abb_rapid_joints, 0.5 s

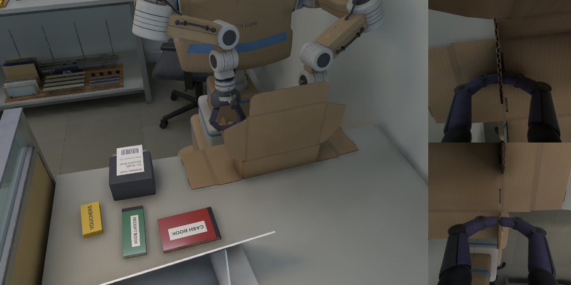R joints 113 9 -109 115 -71 -1 -77, 369 -114 61, 20 0 -98, 3 -100 1, 0, tips 0 -9 129, 0 6 129. L joints 105 10 -118 93 -62 -3 -98, 454 136 3, 22 0 -98, 0 -100 0, 0, tips 0 9 130, 0 -5 130. Torso joints 381. Base. Camera 1243 -341 832, -72 15 -67, 22 97 -2
T_ROB_R: MoveAbsJ [112.6,9.3,-108.8,115.2,-71.3,-1.0,-77.1], vmax, fine, tool0;
T_ROB_R: g_MoveTo 0.0;
T_ROB_R: Set_thumb [0.0,-8.8,129.5];
T_ROB_R: Set_index [0.0,6.2,129.1];
T_ROB_L: MoveAbsJ [104.6,10.1,-117.7,92.7,-62.1,-2.8,-97.8], vmax, fine, tool0;
T_ROB_L: g_MoveTo 0.0;
T_ROB_L: Set_thumb [0.0,9.2,129.6];
T_ROB_L: Set_index [0.0,-5.2,130.1];
Set_torso [380.7];
Set_base [0.0,0.0,0.0];

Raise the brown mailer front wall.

T_ROB_R: MoveAbsJ [109.0,8.1,-114.0,102.7,-66.3,-2.0,-87.9], vmax, fine, tool0;
T_ROB_R: Set_thumb [0.0,8.2,116.3];
T_ROB_R: Set_index [0.0,-20.1,109.2];
T_ROB_L: MoveAbsJ [104.4,10.0,-117.8,92.3,-61.8,-2.5,-98.3], vmax, fine, tool0;
T_ROB_L: Set_thumb [0.0,-9.5,113.1];
T_ROB_L: Set_index [0.0,20.2,111.5];
Set_base [0.1,0.1,0.0];
